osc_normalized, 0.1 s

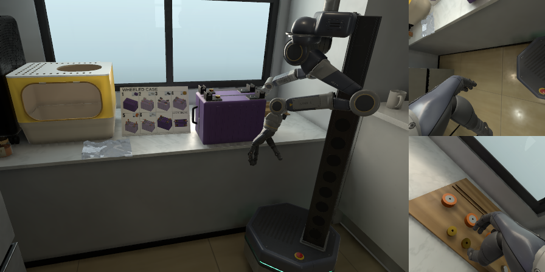R 485 -553 742, 0 0 -100, 80 -60 0, 42, tips 15 18 124, 24 75 125, 6 75 125, -10 40 66, -21 39 59. L 128 305 812, -44 26 -86, -90 -4 44, 96, tips 15 12 123, 21 -106 124, 4 -106 125, -13 -107 122, -28 -104 102. Base. Camera -150 1357 1392, 44 -80 -41, -87 -50 3

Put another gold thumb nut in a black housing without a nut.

[-0.006, 0.003, -0.031, 0.000, 0.000, 0.000, 0.13, 0.000, 0.000, 0.000, 0.000, 0.000, 0.000, 0.000, 0.000, 0.000, 0.000, 0.000, 0.000, 0.000, 0.000, 0.000, 0.000, 0.000, 0.000, 0.000, 0.000, 0.000, -1.00, 0.000, 0.000, 0.000, 0.000, 0.000, 0.000, 0.000, 0.000, 0.000, 0.000, 0.000, 0.000, 0.000, 0.000, 0.000, 0.000, 0.000, 0.000]
